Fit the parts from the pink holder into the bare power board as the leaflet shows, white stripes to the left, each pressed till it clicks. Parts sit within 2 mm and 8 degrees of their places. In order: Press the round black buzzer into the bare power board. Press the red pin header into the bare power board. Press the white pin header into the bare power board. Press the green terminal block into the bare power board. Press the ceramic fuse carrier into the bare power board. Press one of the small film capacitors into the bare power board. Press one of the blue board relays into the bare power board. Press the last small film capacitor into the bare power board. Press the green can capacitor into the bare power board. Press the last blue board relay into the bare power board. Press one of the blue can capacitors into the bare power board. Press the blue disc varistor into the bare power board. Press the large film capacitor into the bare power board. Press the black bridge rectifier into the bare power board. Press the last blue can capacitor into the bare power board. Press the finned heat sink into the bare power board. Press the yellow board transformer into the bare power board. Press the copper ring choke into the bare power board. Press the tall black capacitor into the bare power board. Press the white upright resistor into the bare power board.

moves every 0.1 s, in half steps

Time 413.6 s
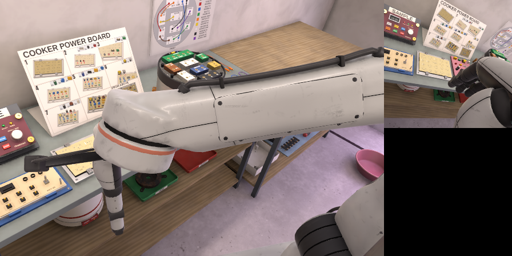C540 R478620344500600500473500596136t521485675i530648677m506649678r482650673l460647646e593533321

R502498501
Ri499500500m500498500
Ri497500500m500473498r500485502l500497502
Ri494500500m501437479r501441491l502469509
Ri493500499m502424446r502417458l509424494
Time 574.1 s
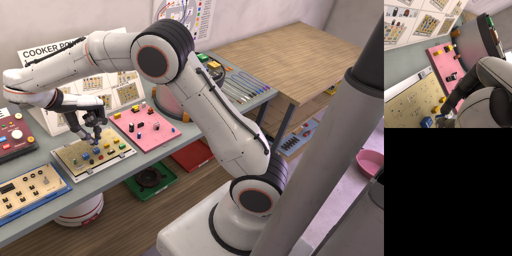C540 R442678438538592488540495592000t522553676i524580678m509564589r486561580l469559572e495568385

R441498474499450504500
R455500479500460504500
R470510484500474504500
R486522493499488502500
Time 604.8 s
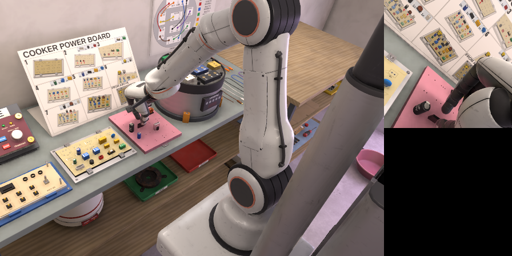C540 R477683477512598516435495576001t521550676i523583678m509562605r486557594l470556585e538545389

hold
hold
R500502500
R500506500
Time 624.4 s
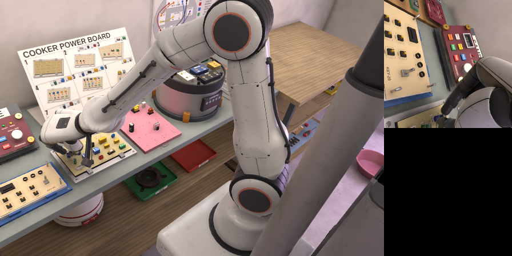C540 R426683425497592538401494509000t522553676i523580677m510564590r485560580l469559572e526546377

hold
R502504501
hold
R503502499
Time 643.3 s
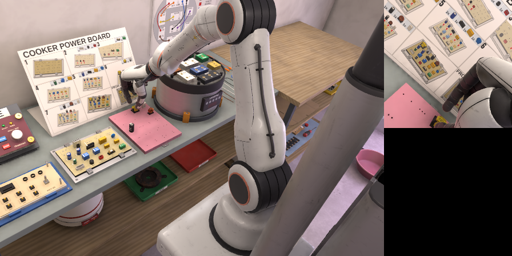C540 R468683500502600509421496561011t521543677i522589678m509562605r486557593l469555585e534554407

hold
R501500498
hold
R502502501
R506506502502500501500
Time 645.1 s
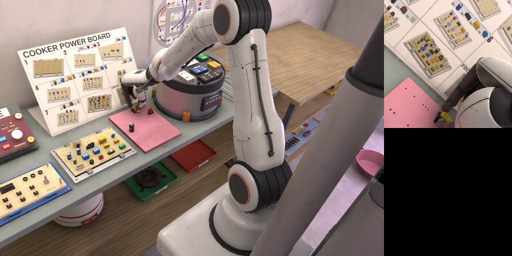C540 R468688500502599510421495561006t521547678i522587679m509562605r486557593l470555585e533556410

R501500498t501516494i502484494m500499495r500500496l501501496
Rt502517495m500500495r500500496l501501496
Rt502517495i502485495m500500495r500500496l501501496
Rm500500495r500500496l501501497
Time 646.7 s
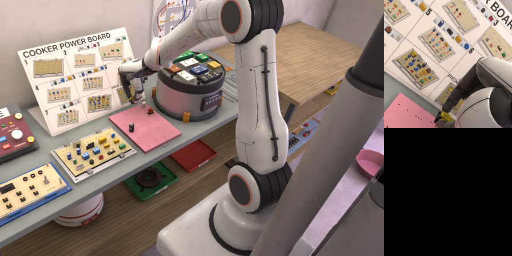C540 R466675497503600509431495572006t521548676i522585678m510564589r485561580l469560573e535550400

R495498490500514500500
R495498492501514498500
R495498492501512498500
R495498490500514500500
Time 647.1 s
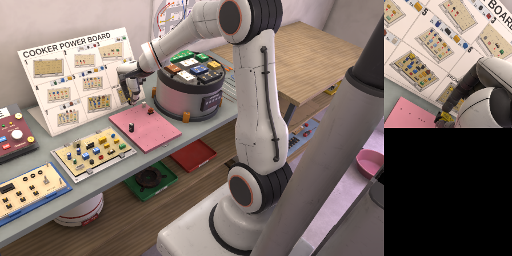C540 R465675495504600509438495578006t521548676i522586678m510564589r485561580l469560573e534550398

R495498490500514500500
R494498487500516500500
R492498486500520500500
R490496486502522501500
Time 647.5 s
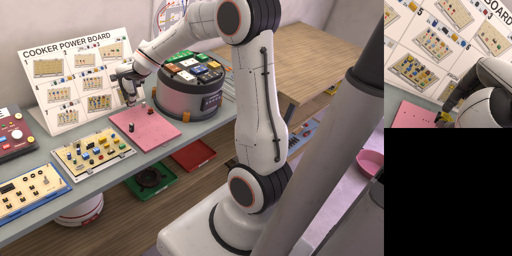C540 R463675492504600508448496585006t521548676i522585678m510564589r485561580l469560573e532549397

R487496482503526499500
R485496477501532498500
R477496470500544500500
R472498460500556500500
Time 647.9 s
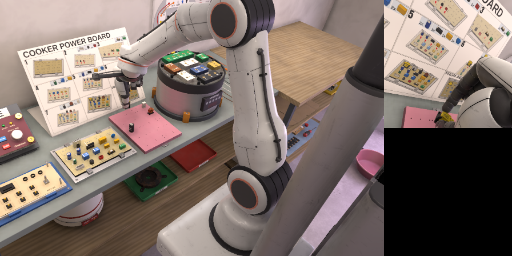C540 R459675488506600507472495596006t521548676i522586678m510564589r485561580l469560573e528550394

R468500454501564498500
R466498453501566498500
R467500451501566498500
R467500451498566499500
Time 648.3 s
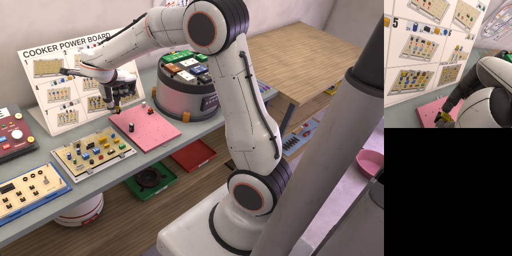C540 R452674478508600504521494598006t521548676i522586678m510564589r485561580l469559573e517554393

R467500451496566499500
R468502449496566499500
R468502449496566499500
R468502449496566499500
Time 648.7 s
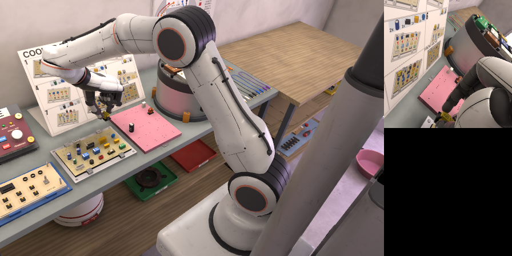C540 R445674467508600500565494576006t521548676i522585678m510564589r485561580l469559573e503564394

R467502451496566499500
R469502452496564500500
R469502452496566500500
R469502452496566500500
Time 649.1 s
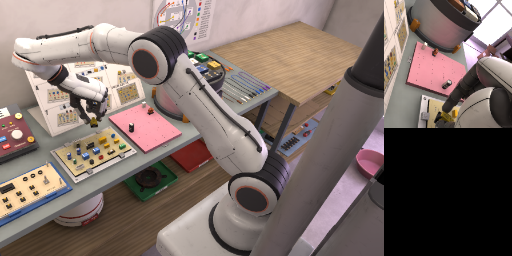C540 R438674457507600497594494535006t521548676i522585678m510564589r485561580l469559573e491578398

R470504450496566500500
R470502450495566502500
R469502452497566503500
R469502452497566503500t504517495
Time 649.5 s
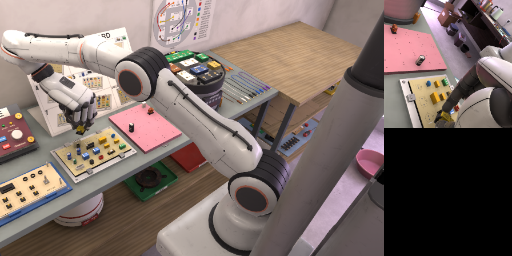C540 R431674447504600494599495486006t521548676i522585678m510564589r485561580l469559573e485593403

R471502453495566502500
R473500453495562502500
R478502462495552502500
R483504470496540505500
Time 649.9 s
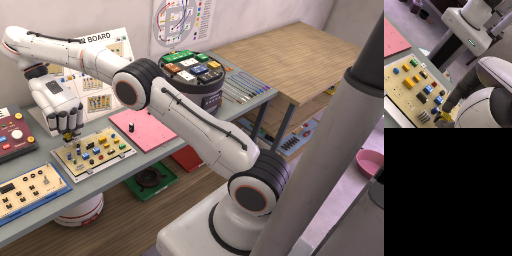C540 R424675437502600493583495444006t522548676i522585678m510564589r485561580l469559573e483601406

R492514482496524505500
R495526492496510505500
R499528497497504503500
R502520501
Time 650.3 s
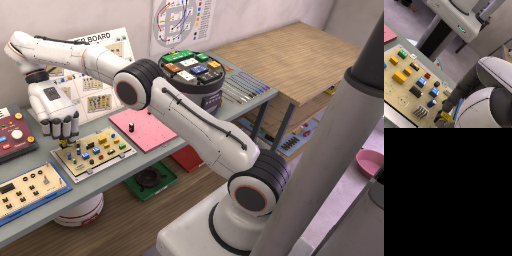C540 R423680435500600492575495434006t522548676i522585678m510564589r485561580l469559573e483602407

R502510501
hold
hold
hold
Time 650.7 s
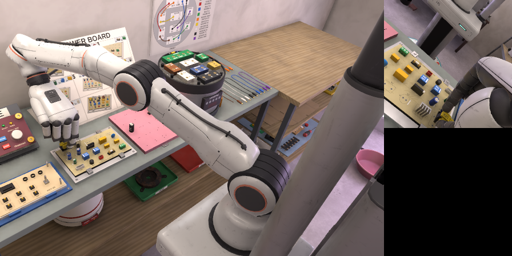C540 R422682435499600491575495434006t522548676i522585678m510564589r485561580l469559573e483602407

hold
hold
R504498500
R506498500
hold
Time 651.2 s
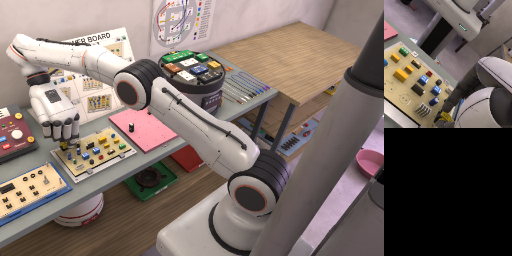C540 R423682435499600491575495434006t522548676i522585678m510564589r485561580l469559573e483602407

hold
hold
R501504498500496500500
R500510496500494500500
R501512496
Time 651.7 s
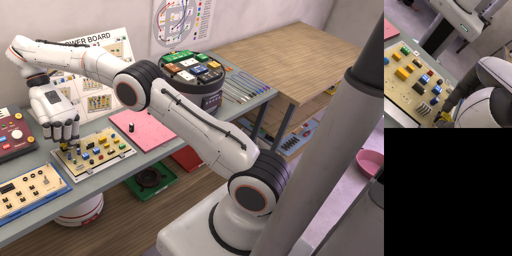C540 R422683434499600491577495436006t522548676i522585678m510564589r485561580l469559573e483603407

R503510499
R504506501
R502504501
hold
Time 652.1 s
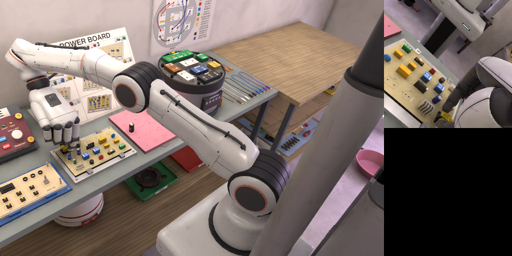C540 R422685435499600491577495436006t522548676i522585678m510564589r485561580l469559573e483604407

R503502499
hold
R504500500
hold
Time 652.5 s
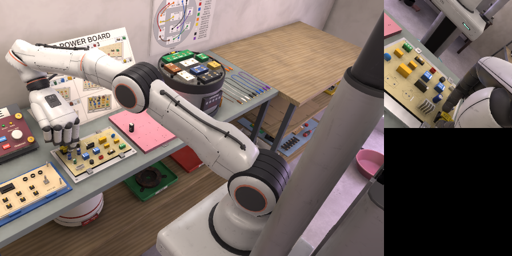C540 R422686434499600491577495436006t522548676i522585678m510564589r485561580l469559573e483604407

hold
hold
R502502501
R502508501
R503510499
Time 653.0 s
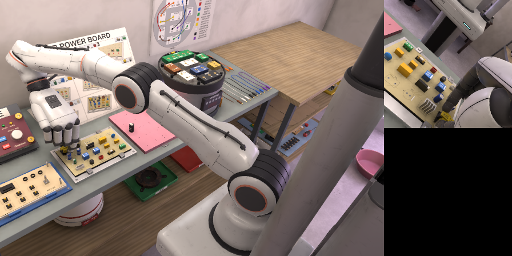C540 R422687435499600491577495436005t522548676i522586678m510564589r485561580l469559573e482604407

R503510499499498502500
R503514499t502516495
R503516499500500500500
hold
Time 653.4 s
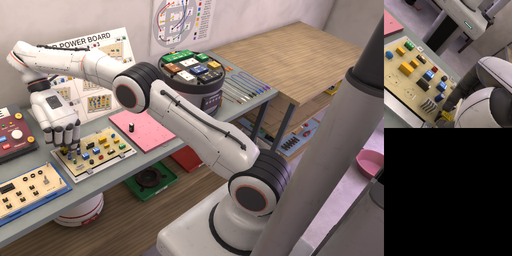C540 R422687435499600491577496437005t522549676i522586678m510564589r485561580l469559573e483604407

hold
R503506499
R503498499
hold
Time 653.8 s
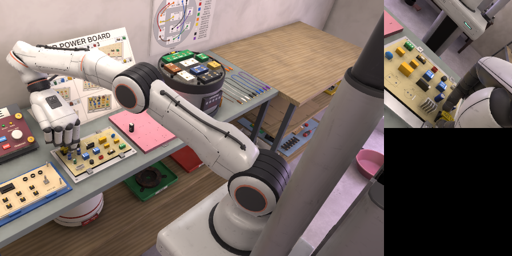C540 R422687435499600491577495437005t522549676i522587678m510564589r485561580l469559573e483604407

hold
R503496497t501513497i502486496
R503494497t501509498i502489497
R501494498t500508498i501491498
R501492498t501505499i501494499
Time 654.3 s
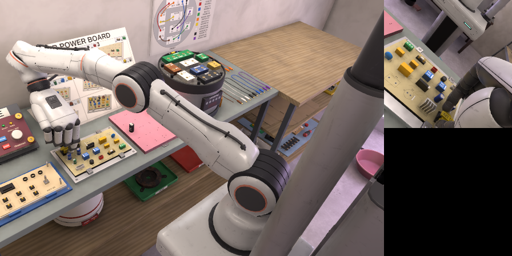C540 R422687435499600491577495437006t522548676i522587678m510564589r485561580l469559573e483604407

R503490499t500502499i500498499
R503488497t500499500i500500499
R503480499i500501500
R503474499t499500500i500498500m499498512r500497510l501497508
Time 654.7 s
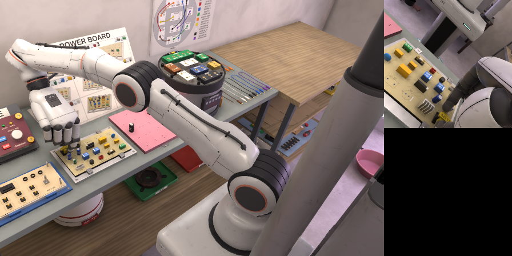C540 R422684434499600491577495437008t522547677i522588678m510564589r485561580l469559573e483603407

R504468501500498500500t499502499m499498515r501496513l501496511
R507462503500494500500t499503499i500497499m499499510r500498509l501498508
R515472510497484501500t500499500i500499500m500500506r500499505l501499505
R525488520497472501500t500501500i500498499m500500501r500500501l501500501
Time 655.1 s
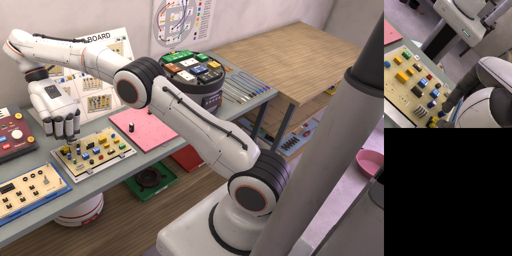C540 R423678436498600491581496442003t521549676i522585678m509562603r486558592l470556583e484600406

R535498532497458501500m500500499r500500499l501500499
R542500541496446500500t500501500i500499500m500500497r500500497l500501497
R548500548494440500500m500500497r500500497
R550500549494436500500l500500498
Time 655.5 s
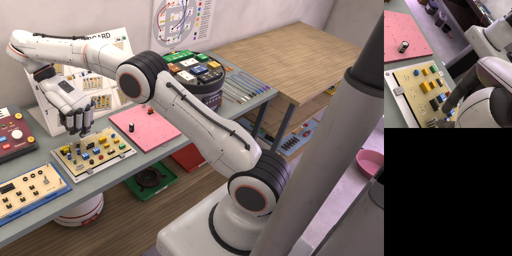C540 R431677444501599487597496476002t521549676i523584678m509562601r486557590l470556581e485594406

R552500549494434498500t500500501m500500504r500500504l500499503
R550498549496436499500t500501500i500499500m500500504r500500503
R549498551497436497500m500500501r500500501l501500501
R548498550497436497500i499500500m500500501r500500501l501500501
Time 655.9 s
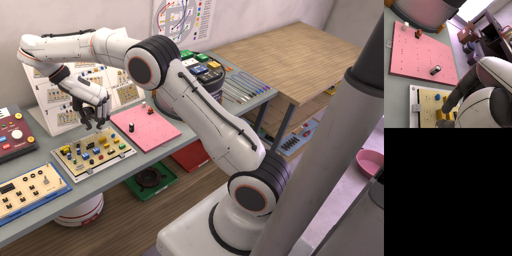C540 R442678455508598484597496524001t521550676i523583678m509562604r486557592l470555584e491583403

R548500550497434497500t500502500i500499500m500500499r500500499l501500499
R548498548497434497500m500500498r500500498l500501498
R548498548498434495500m500500496r500501497l500501497
R546498547500436496500t500498500i500501500m500500502r500500502l500500502
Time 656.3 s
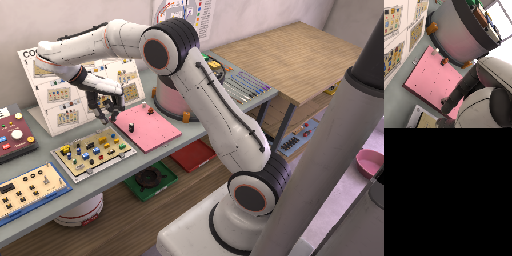C540 R452678466518597486574496568000t522552676i523582678m509562602r486558590l470556582e499571400

R548498548500434496500l500500502
R547498545500436494500l500500502
R547500545500436494500l500500501
R547500545500436496500
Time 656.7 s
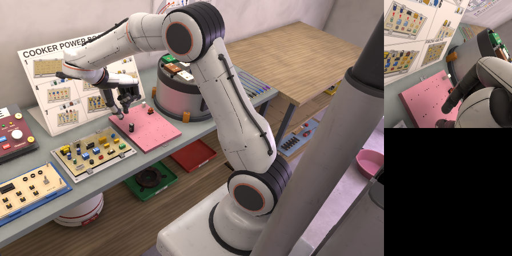C540 R462678477528596495532495595002t521549676i523583678m509562605r486557593l469556584e510560397

R550498544501436496500
R550498542504436495500
R548500542504436495500
R548500542501436496500
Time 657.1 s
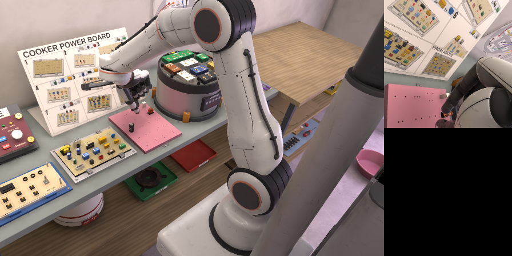C540 R472677488531594510484494599002t521549676i523584678m509562605r486557593l469556585e523552395

R548500542503436497500
R548500542505438498500t500499500i500501500
R539508532503452499500
R532516523503464499500
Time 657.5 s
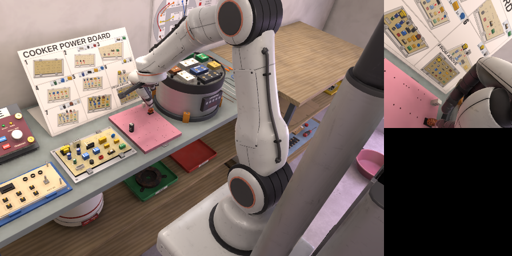C540 R482678498527593525443494582003t521549676i523584678m509562605r486557593l469556585e533549396

R517518511502478501500
R510516502502490501500
R504508500
R502502501499500502500
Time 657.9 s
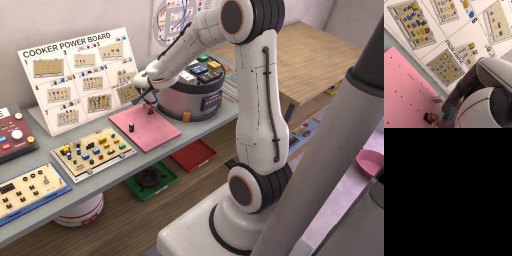C540 R484682499525592529435494575003t521549676i523584678m509562605r486557593l469556585e535549398

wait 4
R501498498
hold
R501498498
R501498498
hold
hold
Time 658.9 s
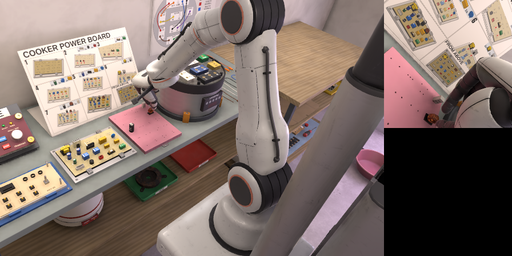C540 R484682499524593528435494576003t521549676i523584678m509562605r486557593l469556585e535549398

R501502498
R501508498
R501514498
R501516498
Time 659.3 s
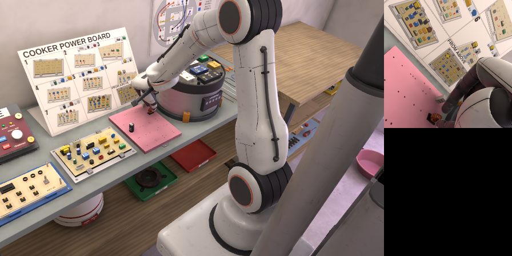C540 R484684499524593528435494576003t521549676i523584678m509562605r486557593l469556585e534550399

R501514498
R500508500
R503504499
R503500499
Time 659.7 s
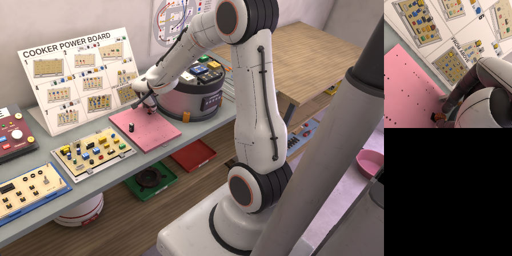C540 R484686499524593528435494576003t521549676i523584678m509562605r486557593l469556585e533551400

hold
Rt500502500i500499500
Rt500504500i500497500
hold
Rt500503500i500496500
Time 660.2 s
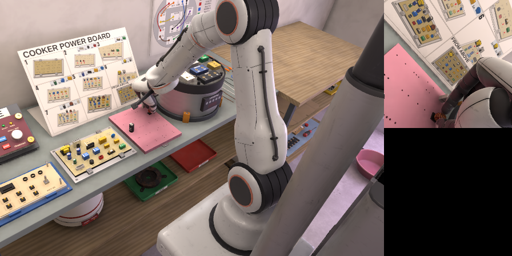C540 R484686499524593528435494576000t521551676i523582678m509562605r486557593l469556585e533551400

Rt500499500i499500500
Rt501505498i501495498m500500499r500500499l501500499
Rt501511496i502489496m500499495r500500496l501501496
Rt501515495i502486495
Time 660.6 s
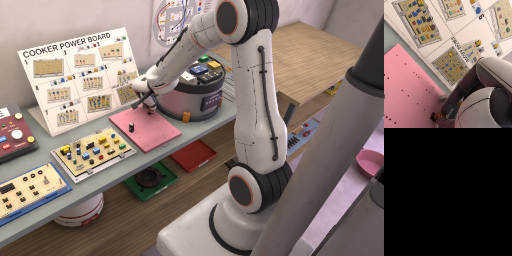C540 R484686499524593528435494576000t522553676i523580677m509562604r486557592l470556583e533551400

Rm500500495r500500496l501501496
Rm500500495r500500496l501501497
Rr500500496l500501497
Rm500500496r500501496l500500497
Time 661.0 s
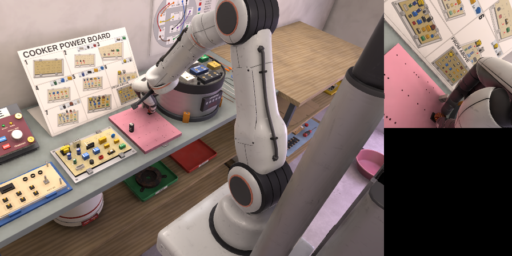C540 R484686499524593528435494576000t521553676i523580677m509562597r486557587l470558578e533551400

Rm500500496r500501496l500501497
R501496498
R501488498m500500496r499501496l500501497
R503476499
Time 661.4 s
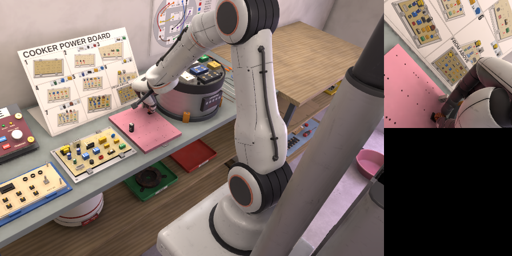C540 R484686499524593528435494576000t521553676i523580677m510562593r486558582l470559575e533551400

R503458499m500501497r499502498l500501498
R503446499500502500500
R499454497496510505500m500502498r500502499
R494472493492520510500
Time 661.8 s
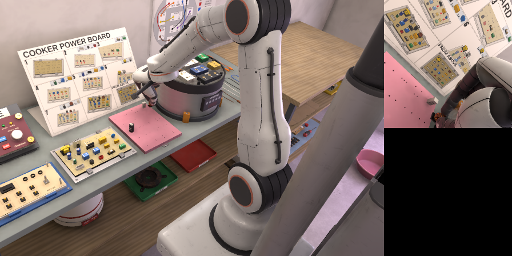C540 R484676499523593527437493578000t521553676i523580677m510564590r486560580l469560573e537548395

R486484486489534517500
R482494478488546521500
R478498474490556522500
R476500472494562517500
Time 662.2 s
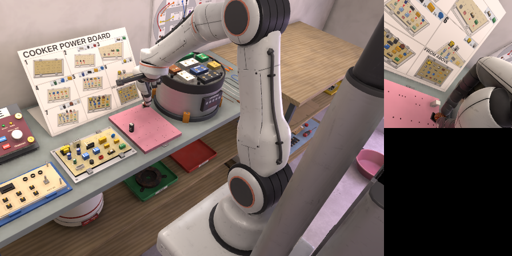C540 R479674495515598512467493594000t521553676i523580677m510565589r486561580l469560573e535547393

R473498471496564509500
R470498472499564502500
R471500470499564497500
R471500470499564497500
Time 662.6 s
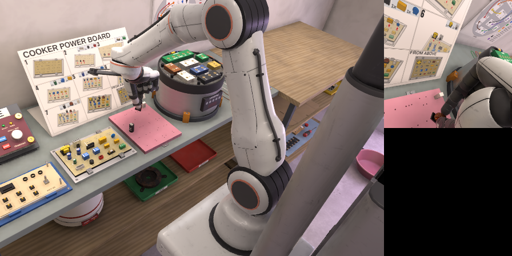C540 R473675488514599504516494599000t521553676i523580677m510565589r486561580l469560573e525551394

R471498470499564497500
R471498470500566496500
R473498471500566496500
R473500471499564497500
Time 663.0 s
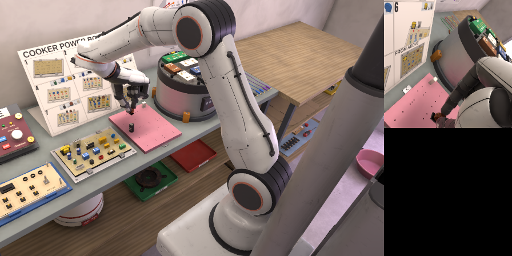C540 R466674480515599496561494579000t521553676i523580677m510565589r486561580l469560573e512560399

R474500473498562499500
R474500473498564499500
R474500473498566499500
R474500473498566499500
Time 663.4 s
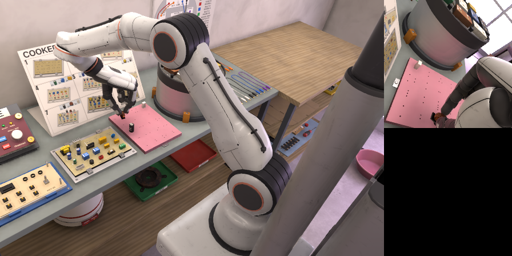C540 R460674473511599489591494541000t521553676i523580677m510565589r486561580l469560573e502572405

R476500472496566499500
R476500472496566499500
R476500472498564499500
R478500473497564501500
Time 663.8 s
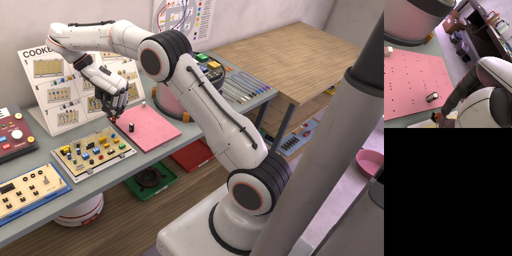C540 R453674466505599484600494494000t521553676i523580677m510565589r486561580l469560573e496585412

R478500473493566502500
R479500475488566504500
R481502476481566510500
R487502478477564515500
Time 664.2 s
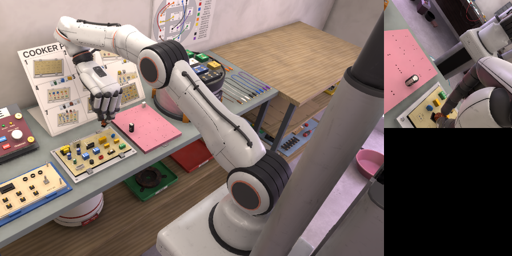C540 R447675460493597477585494448000t521553676i523580677m510565589r486561580l469560573e496593419

R492504482478552518500
R496508488483538517500
R500520494489522511500
R504532500493510506500
